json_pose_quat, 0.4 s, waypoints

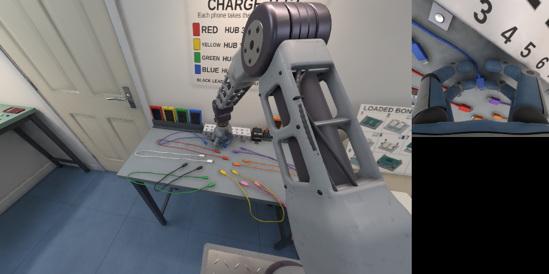R 849 190 852, 6 -8 -99, 54 -83 10, 19, tips 19 -19 131, 18 16 130, -18 15 128, -18 -16 130. Base. Head 9 42. Camera 281 202 1415, 73 11 -67, 15 -99 0
{"arm": {"position": [0.849, 0.190, 0.852], "rotation": [0.048, 0.958, 0.283, 0.015], "gripper": 0.019, "thumb": [0.019, -0.019, 0.131], "index": [0.018, 0.016, 0.130], "middle": [-0.018, 0.015, 0.128], "ring": [-0.018, -0.016, 0.130]}, "base": [0.000, 0.000, 0.000], "head": [0.151, 0.740]}

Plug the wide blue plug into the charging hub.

{"arm": {"position": [0.849, 0.190, 0.844], "gripper": 0.018, "thumb": [0.019, -0.017, 0.131], "index": [0.018, 0.017, 0.131], "middle": [-0.018, 0.019, 0.132], "ring": [-0.018, -0.017, 0.131]}, "head": [0.150, 0.740]}
